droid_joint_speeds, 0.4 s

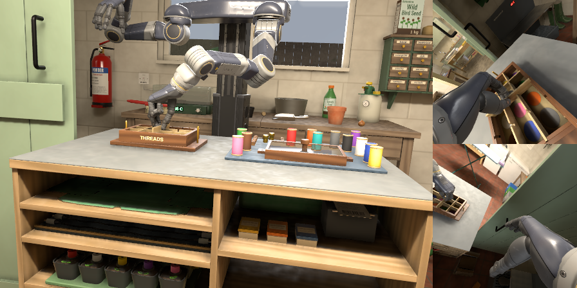R joints 79 94 -47 113 89 -98 34, 405 -311 1280, 0 0 -100, 100 0 0, 96, tips 15 -12 123, 21 106 124, 4 106 125, -13 107 122, -28 104 102. L joints 6 60 -41 37 73 -78 -76, 607 25 959, 1 -6 -100, -2 100 -6, 0, tips 15 -41 124, 20 -55 125, 7 -53 124, -10 -43 56, -22 -42 51. Torso joints 687. Base. Camera 1567 587 1115, -92 -36 -18, -37 93 5

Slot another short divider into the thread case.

[0.00, 0.00, 0.00, 0.00, 0.00, 0.00, 0.00, 0.00, 0.000, 0.000, 0.000, 0.000, 0.000, 0.000, 0.000, 0.000, 0.000, 0.000, 0.000, 0.000, 0.000, 0.000, 0.000, -0.02, 0.00, 0.01, -0.05, 0.00, 0.02, -0.04, 1.00, 0.000, 0.000, 0.000, 0.000, 0.000, 0.000, 0.000, 0.000, 0.000, 0.000, 0.000, 0.000, 0.000, 0.000, 0.000, 0.000, 0.000, 0.000, 0.000]
